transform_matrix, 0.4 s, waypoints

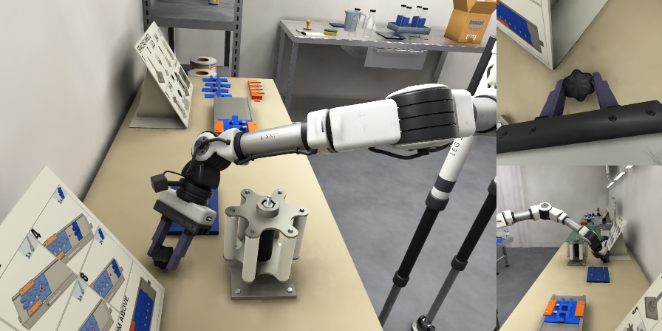R 953 -70 26, 52 33 -79, 53 -85 0, 43. Camera 1017 438 546, -34 -78 -52, -93 36 7
matrix: 0.668 0.531 0.521 0.953 0.417 -0.847 0.329 -0.070 0.616 -0.002 -0.788 0.026; gripper: 0.043

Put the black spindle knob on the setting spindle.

matrix: 0.686 0.489 0.538 0.939 0.385 -0.872 0.302 -0.065 0.617 0.000 -0.787 0.118; gripper: 0.033
